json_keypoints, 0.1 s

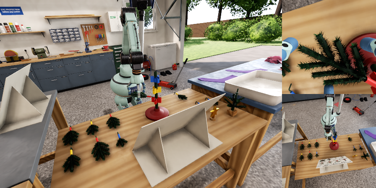R 342 -191 151, -8 -4 -100, 85 53 -9, 102, tips 0 -59 147, 51 30 147, -51 29 147. Base. Camera 1012 -662 537, -72 54 -43, 63 77 -8
{"arm": {"points": [352.0, -186.6, 270.1, 290.8, -222.8, 155.8, 393.9, -158.8, 145.2], "thumb": [0.0, -58.8, 147.1], "index": [50.8, 29.6, 147.1], "middle": [-51.4, 29.3, 146.9]}, "base": [0.0, 0.0, 0.000]}

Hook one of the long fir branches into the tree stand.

{"arm": {"points": [348.9, -188.5, 258.8, 296.4, -219.6, 142.4, 387.2, -163.3, 135.7], "thumb": [0.0, -50.3, 147.2], "index": [39.1, 22.3, 147.1], "middle": [-39.8, 23.3, 146.9]}, "base": [-0.1, 0.1, 0.000]}
